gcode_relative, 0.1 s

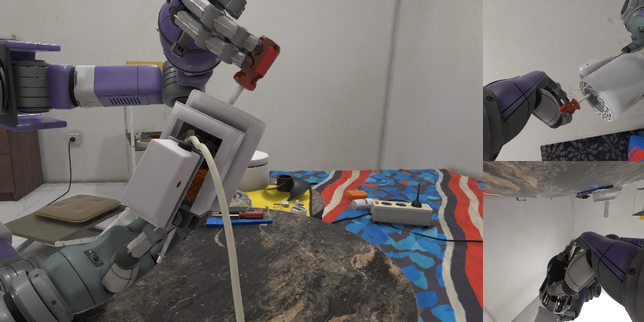R 702 109 240, 55 46 69, -41 88 -26, 76, tips 22 4 124, 21 95 126, 4 95 125, -13 94 122. L 747 163 400, 84 9 -53, -19 97 -14, 19, tips 16 -29 124, 24 -64 125, 6 -63 124, -10 -43 55. Camera 960 -124 375, -60 77 -23, 79 62 2

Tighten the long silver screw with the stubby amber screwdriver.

T1 G91 G1 X0.0 Y-0.1 Z0.0 A0.0 B0.0 C0.0 S60.6
T2 G91 G1 X3.9 Y2.1 Z-2.4 A2.0 B5.6 C6.6 S4.2
